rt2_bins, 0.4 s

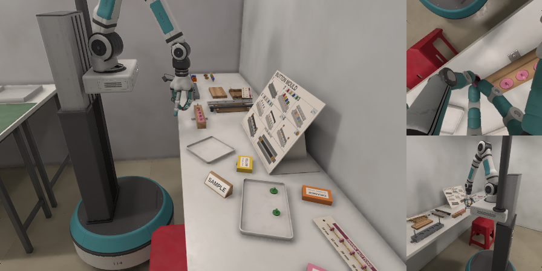R 384 -110 905, 0 0 -100, 100 -4 0, 8, tips 0 -12 147, 109 -35 132, 8 10 146, -7 10 147, -109 -35 133. Base. Camera 325 -1237 1366, 12 87 -48, 99 -13 0

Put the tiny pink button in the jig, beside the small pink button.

0 128 129 128 128 128 128 247 128 128 128 128 128 128 128 128 128 128 128 128 128 128 128 175 198 127
